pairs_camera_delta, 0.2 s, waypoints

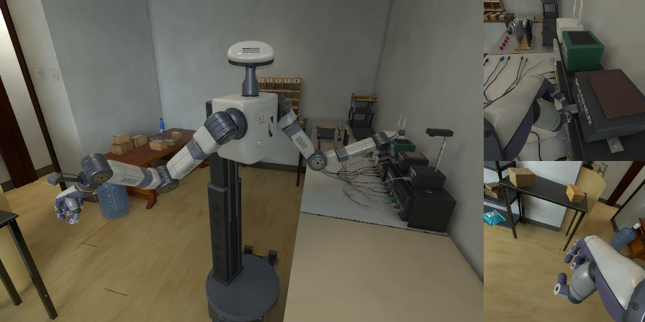R -560 197 774, -15 98 9, -88 -17 44, 11, tips 17 28 106, 17 66 108, 7 43 74, -10 40 66, -21 39 59. L 838 0 1336, 61 76 22, -15 38 -91, 3, tips 14 -35 124, 16 -60 125, 7 -45 63, -10 -43 56, -22 -42 51. Base. Camera 719, -1 -92 -39

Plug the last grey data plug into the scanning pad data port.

R: position x=+2 y=-1 z=-1 rotation rx=+0.1 ry=+0.1 rz=+0.3 grip=+1 thumb thumb_x=+0 thumb_y=+0 thumb_z=+0 index index_x=+0 index_y=+0 index_z=+0 middle middle_x=+0 middle_y=+0 middle_z=+0 ring ring_x=+0 ring_y=+0 ring_z=+0 little little_x=+0 little_y=+0 little_z=+0 | L: position x=+6 y=+0 z=-1 rotation rx=+0.0 ry=+0.2 rz=+0.0 grip=-3 thumb thumb_x=+10 thumb_y=-32 thumb_z=-15 index index_x=+6 index_y=+31 index_z=-16 middle middle_x=+0 middle_y=+0 middle_z=+0 ring ring_x=+0 ring_y=+0 ring_z=+0 little little_x=+0 little_y=+0 little_z=+0 | base forward=+0 left=+0 turn_left=+0.0
